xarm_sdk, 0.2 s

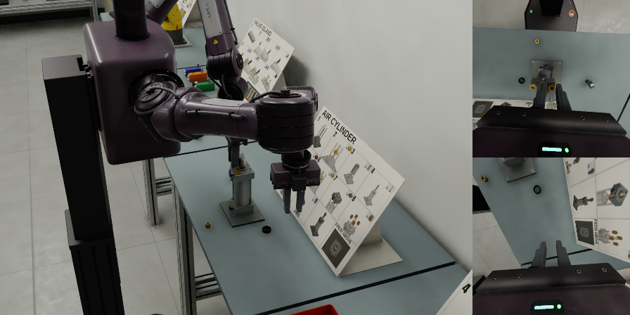R 371 -240 172, 0 0 -100, 99 -17 0, 19. L 302 14 176, 0 0 -100, 5 100 0, 18. Base. Camera -108 -1211 966, 28 81 -52, 95 -32 0
right.set_servo_cartesian([370.8, -239.6, 172.4, 179.9, -0.1, 80.1])
right.set_gripper_position(148)
left.set_servo_cartesian([302.0, 13.8, 176.0, -180.0, -0.3, 177.3])
left.set_gripper_position(139)
base.move(0.0, 0.0, 0.0)

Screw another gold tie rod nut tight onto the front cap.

right.set_servo_cartesian([370.7, -239.3, 172.4, 179.8, -0.1, 80.1])
left.set_servo_cartesian([300.1, 16.4, 184.0, -179.7, 0.1, 180.0])
base.move(-0.1, 0.0, 0.0)
